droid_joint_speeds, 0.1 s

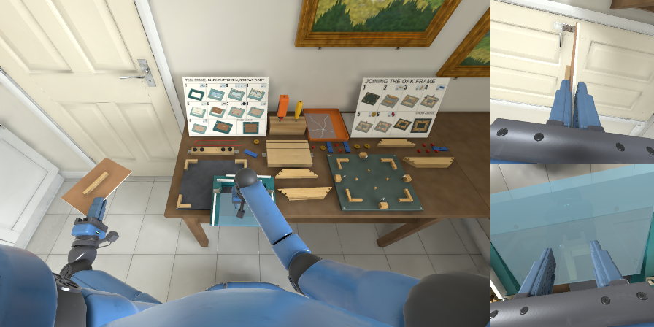R joints -29 13 84 1 -93 29, 467 5 34, 3 4 -100, -1 100 4, 50. L joints 67 -10 96 92 -62 -4, 414 502 180, 100 9 -1, -1 -1 -100, 10. Torso joints 711. Base. Head 0 55. Camera 101 0 856, 57 0 -82, 0 -100 0

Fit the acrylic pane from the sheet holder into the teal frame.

[0.05, 0.14, -0.20, 0.00, 0.06, -0.05, 0.46, 0.00, 0.00, 0.00, 0.00, 0.00, 0.00, 1.00, 0.000, 0.000, 0.000, 0.00, 0.00, 0.00]
